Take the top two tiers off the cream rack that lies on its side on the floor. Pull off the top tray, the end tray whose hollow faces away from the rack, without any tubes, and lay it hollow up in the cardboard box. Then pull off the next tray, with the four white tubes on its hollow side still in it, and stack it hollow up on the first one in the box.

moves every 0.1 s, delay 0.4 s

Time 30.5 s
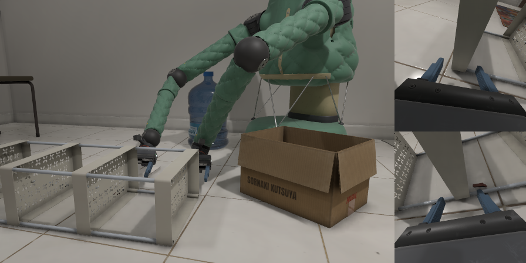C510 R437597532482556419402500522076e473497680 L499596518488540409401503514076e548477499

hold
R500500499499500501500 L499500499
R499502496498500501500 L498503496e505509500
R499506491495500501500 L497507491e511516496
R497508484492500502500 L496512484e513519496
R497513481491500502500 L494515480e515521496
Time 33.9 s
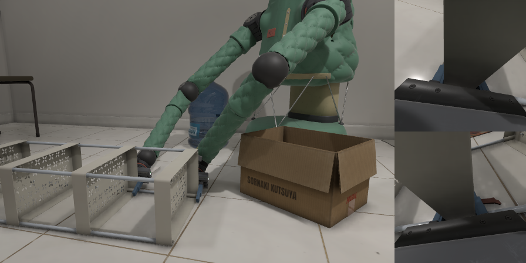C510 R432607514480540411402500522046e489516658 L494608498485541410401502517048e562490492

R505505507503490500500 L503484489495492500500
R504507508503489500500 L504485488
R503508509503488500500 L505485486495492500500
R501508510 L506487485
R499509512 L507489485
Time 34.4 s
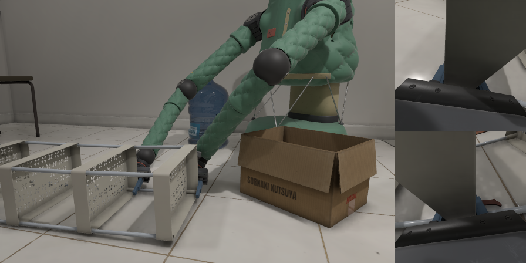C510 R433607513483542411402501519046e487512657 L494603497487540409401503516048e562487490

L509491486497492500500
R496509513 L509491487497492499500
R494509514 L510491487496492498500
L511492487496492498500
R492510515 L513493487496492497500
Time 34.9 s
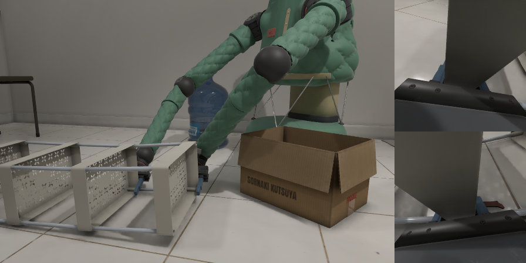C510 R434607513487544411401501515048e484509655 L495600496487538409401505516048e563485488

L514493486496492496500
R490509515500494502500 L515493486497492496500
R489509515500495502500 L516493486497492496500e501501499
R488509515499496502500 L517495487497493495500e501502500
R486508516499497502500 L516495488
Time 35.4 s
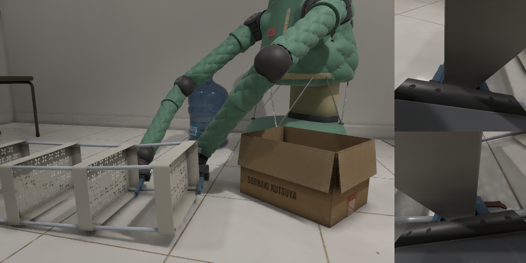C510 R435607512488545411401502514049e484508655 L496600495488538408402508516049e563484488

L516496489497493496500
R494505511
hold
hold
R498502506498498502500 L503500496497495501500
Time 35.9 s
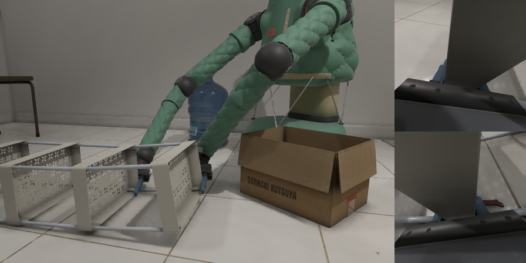C510 R433608514486545412401501516048e485509655 L500599494491539408402515516048e563482486

R498500504497501502500 L502504501498496501500
R499499501496503502500 L500507505500497502500
R500499500496503502490 L498508506501498503500
R501498499497502502490 L497506505
R501498499498502502530 L496504504500497502529
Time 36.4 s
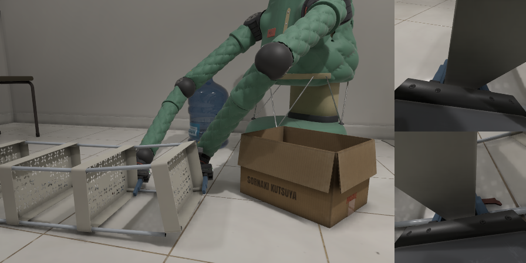C510 R433608514484544412402501519046e486511656 L500601495492539408402515515048e563484487

L496502502
R503497498
R500498500498501501500 L500498500
R499497500
hold
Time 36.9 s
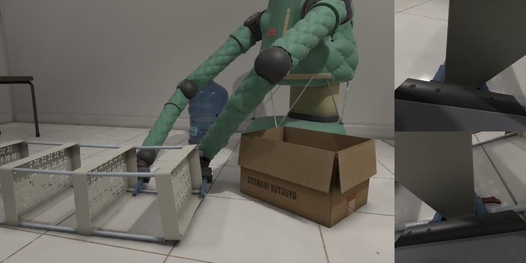C510 R433608514481542411402500521069e488514657 L498604497489541409402511517048e563486489

R501497501 L500499501
R502496507501500500500 L501497506501500500500
R503494514503500500500 L503495513503500500500
R505489525505500499500 L506491524506500500500
R507484534507500498500 L508487534509500499500
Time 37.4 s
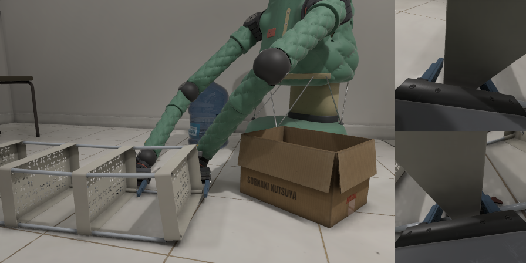C510 R433608514480540411402500522076e490516658 L498604497491540409402511514076e562487490

R507477537507500498500 L507481538510500499500e499493496
R507469532507499498500 L506475537510500499500e498489494
R505459521505499499500 L502466528509500499500e500484490
R502450511503499499500 L500458519507500500500e502480486
R502447504502499499500e476457509 L497452509505500500500e502475485
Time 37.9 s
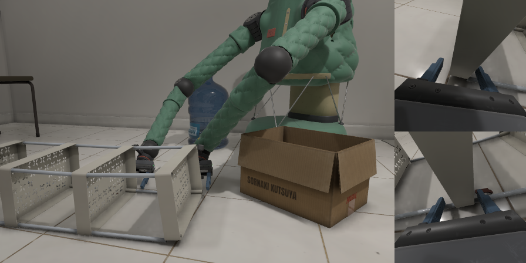C510 R436602527480549415403500522076e480508676 L501599511492551414402510516076e563484487

R499445500502500500500e478456505 L496449506504500499500e502473485
R499445496502500500500e479455499 L495447502504500499500e504471484
R498449492e481456492 L494451500505500500500e505473484
R496457480502499499500e484459477 L493457490505500500500
R494467469e487463461 L493465481506500499500
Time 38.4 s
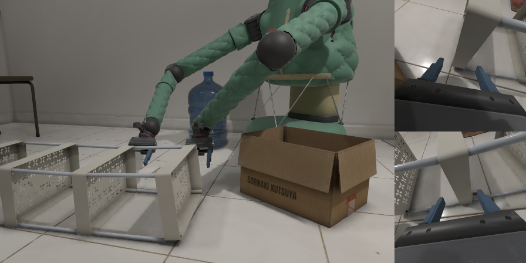C510 R437577533481554418402500522076e467486687 L501577521492561421402509517076e564471480

R492476457502500499500e491466445 L492474468507500499500
R490484451503500500500e496468434 L490482458508500499500
R489490447503500500500e501469424 L490489452508500499500
R489495448503500500500e507471420 L489493452507500500500
R490498449503500499500e514471417 L490497453506500500500
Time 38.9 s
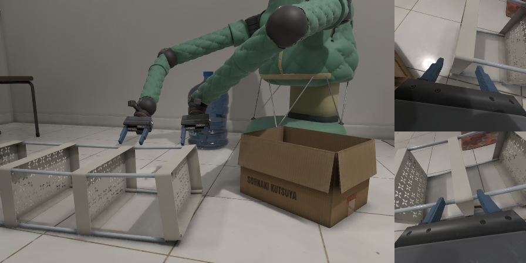C510 R434558521483557419402500521076e459465675 L497557514492569428402508519076e571457469

R490499452503500499500 L490500454504501500500
R491499456503500500500 L490502454504501500500
R491499456503500500500 L489503451504500500500
R493498466503501500500 L490502453504500500500
R496497477 L490501458503500500500
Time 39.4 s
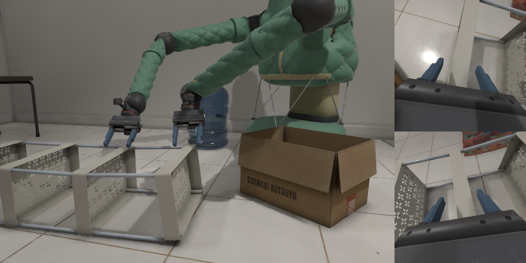C510 R428556494484561423402501521076e463449637 L491555489493577437402507520076e583450459

R498498490 L493500469502500500500
R500499497 L495500480
L498499490
hold
hold
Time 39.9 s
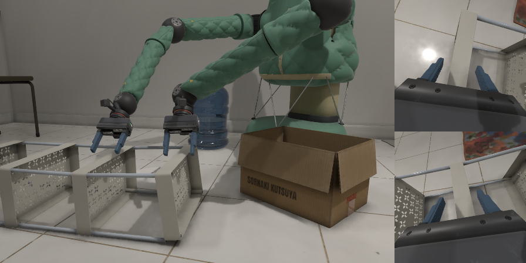C510 R425556478484564425402500521076e476440609 L486557466493581442402506520076e590449455

R501499502 L500498501
R501499502500500500500
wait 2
L500497501
hold
L500498501
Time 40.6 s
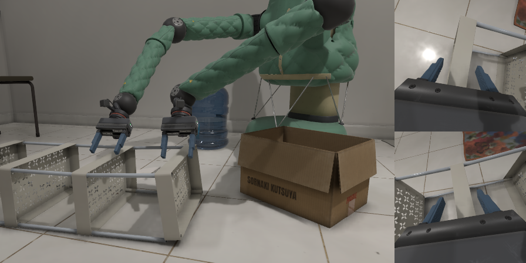C510 R425556477484564425402500521076e476440608 L486558463493581442402506520076e591449455

hold
hold
R500501500e508511490 L500501499
R499505497e511517487 L499504496
R498511493500499500500e516525482 L498510493e492508506
R498514491e519532480 L497514491
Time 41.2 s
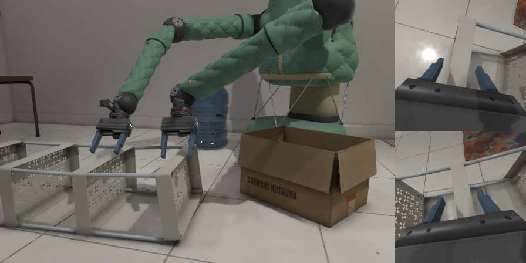C510 R425556477484564425402500521076e476440608 L486557464493581442402506520076e591449455

R497516490e521538481 L496515490500499500500
R497514489e522541483 L496514490
R498512492 L497511492
R499507496 L499507495
R499502499 L499502498
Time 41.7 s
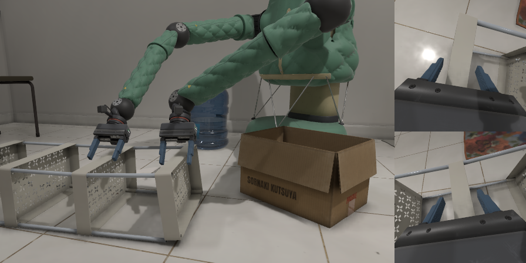C510 R423562473485564425402500520076e481450603 L484564460493582442402506520076e589451457

R500499501
hold
R501498502500500500460 L501498500500500500460
R501498502500500500460 L501498500500500500460
R501498502500500500460 L500498500500500500460
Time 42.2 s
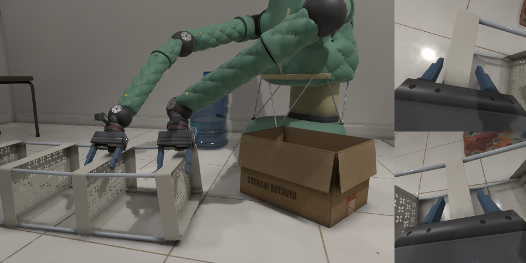C510 R422567470485564425402500520076e486457599 L483568457493582442402506519076e588454458

R500498502500500500460 L499498501500500500460
R505498501500499500490 L498497501500500500490
R505498501500499500490 L498497501500500500490
R505498501500499500490 L498497501500500500490
hold
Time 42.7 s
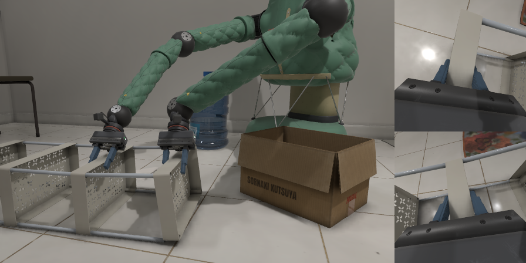C510 R422567470484564425402500520046e486457600 L484568457493582443402506520046e589454457

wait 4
R504498501 L499494501
R503498500 L500491500500499499500
R502498501e507517498 L502490500500500498500
R501499502e506518499 L504490500499500498500
R499500503e507518498 L505491500499500498500
R497500503e508519497 L506493498500500497500
L507495498
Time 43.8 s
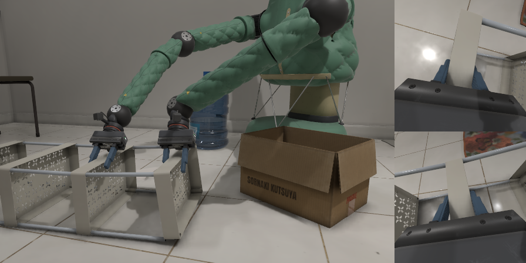C510 R422566470485564425402501520046e485457600 L484567457494582443402507519046e589453457

R494501504 L508496498500499498500
R494501505 L510496499
R494501505 L512496498500498499500
Re508521499 L513496499500498499500
L513497499500497499500
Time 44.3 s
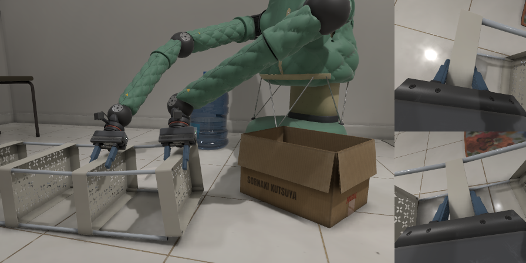C510 R423566469486564425402501520046e485458601 L485565457496581442402508519046e589452456

R489501506 L511497499
hold
hold
L509497498
L509497498
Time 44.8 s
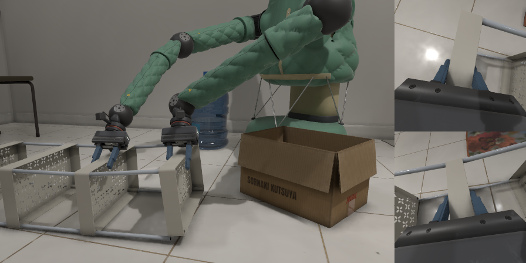C510 R424566469487564425402501518046e484459602 L488565457497581442402509517046e590452456

R489500507 L511497498
L513497497500498499500
R489500506 L514497496
Re508521499 L510497498500501500500
R500499502 L507498499
L506498499501501499500
hold
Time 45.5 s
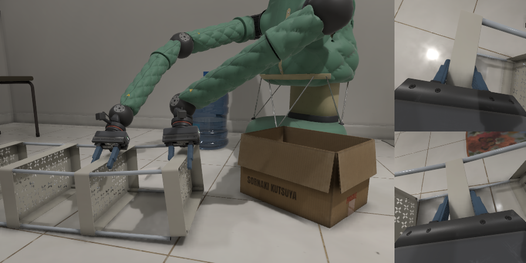C510 R422566470484564425402501522046e484459602 L490565457500581441401509513046e592452455

hold
hold
R500499503 L496501501501503500500
L490504502
R501498503 L489505502501502501500
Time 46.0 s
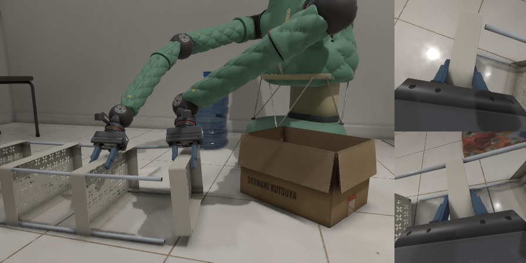C510 R422567470483564425403500522046e484460602 L492565456500581441401508511046e593452455

R501498502500498500530 L493503500500500501530
L497501499
L498499500
hold
hold
L500499501500500500500
